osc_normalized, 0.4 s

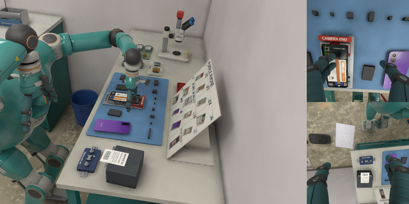R 308 -251 275, 0 0 -100, 0 100 0, 126, tips 0 -75 146, 12 74 147, -12 74 147. L 506 145 66, 0 1 -100, 5 -100 -1, 105, tips 0 62 146, 12 -61 147, -12 -61 146. Base. Camera 694 -777 782, -7 79 -60, 98 15 9

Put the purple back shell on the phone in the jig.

[0.000, 0.000, 0.000, 0.000, 0.000, 0.000, -1.00, 0.000, 0.000, 0.000, 0.000, 0.000, 0.000, 0.000, 0.000, 0.000, -0.134, -0.368, 0.006, 0.016, 0.004, 0.035, -0.39, 0.000, -0.047, 0.000, 0.000, 0.046, -0.001, 0.000, 0.044, -0.001, 0.000, 0.000, 0.000]
